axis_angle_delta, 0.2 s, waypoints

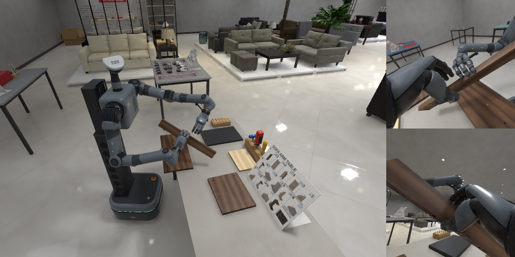R 490 -108 961, 7 95 -29, 51 21 84, 53, tips 18 13 124, 27 82 124, 6 82 125, -16 82 121. L 581 -73 996, -47 -16 -87, 3 98 -20, 44, tips 17 -17 124, 26 -77 125, 6 -77 125, -15 -77 121. Base. Camera 631 -1261 1799, -4 83 -56, 100 4 -1

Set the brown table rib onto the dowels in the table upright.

right position: 0.1 2.2 1.1; rotation: 0.79 -0.40 0.47 5.4; gripper: 3.8; thumb: 0.4 5.1 -1.9; index: -0.2 -3.0 -0.6; middle: 0.0 -1.7 -0.4; ring: 0.1 -0.7 -0.1
left position: 0.0 0.0 0.0; gripper: 4.4; thumb: 0.0 0.1 0.0; index: 0.0 -0.1 0.0; middle: 0.0 -0.1 0.0; ring: 0.0 0.0 0.0
base: 0.0 0.0 0.0
